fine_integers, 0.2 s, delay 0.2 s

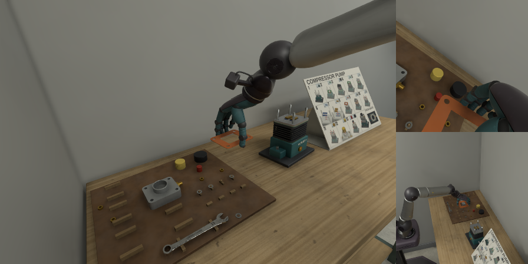R 587 122 176, 0 11 -99, 100 7 0, 81, tips 15 -1 124, 21 94 126, 4 96 125, -13 94 121, -27 92 108. Base. Camera 183 429 417, 82 -42 -40, -48 -87 -9
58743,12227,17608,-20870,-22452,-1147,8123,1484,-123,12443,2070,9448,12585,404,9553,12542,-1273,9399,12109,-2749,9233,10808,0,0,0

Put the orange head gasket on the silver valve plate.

60070,374,19595,-20655,-22515,-1224,6673,1501,365,12559,2073,9246,12556,378,9543,12543,-1264,9192,12120,-2743,9276,10762,-1,22,-1
